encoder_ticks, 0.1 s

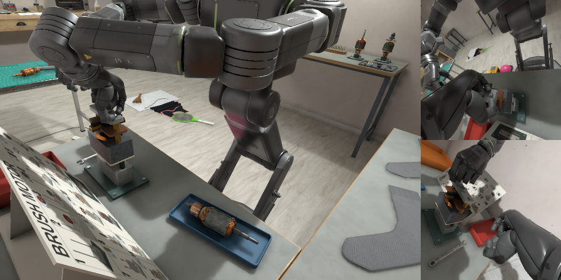R joints 56 79 -66 123 64 -31 18, 440 -246 1016, 26 18 -95, 78 54 31, 10, tips 17 29 106, 17 65 108, 6 43 75, -10 40 66, -21 39 60. L joints 85 8 -85 60 121 -92 -91, 448 -29 1019, -1 0 -100, 81 59 0, 7, tips 17 -31 106, 18 -63 107, 6 -43 74, -10 -40 66, -21 -39 59. Torso joints 358. Base. Camera 694 490 1303, -64 -56 -52, -69 72 6
2686,2943,1292,3452,2774,1694,2257,10,17,29,106,17,65,108,6,43,75,-10,40,66,-21,39,60,3018,2135,1078,2727,3423,998,1009,7,17,-31,106,18,-63,107,6,-43,74,-10,-40,66,-21,-39,59,358,0,0,2048

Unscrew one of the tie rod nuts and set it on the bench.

2685,2943,1292,3452,2774,1694,2257,10,17,29,106,17,65,108,6,44,75,-10,40,66,-21,39,60,3017,2136,1078,2729,3422,1000,1010,3,17,-36,106,18,-59,108,6,-44,74,-10,-40,66,-21,-39,59,358,0,0,2048
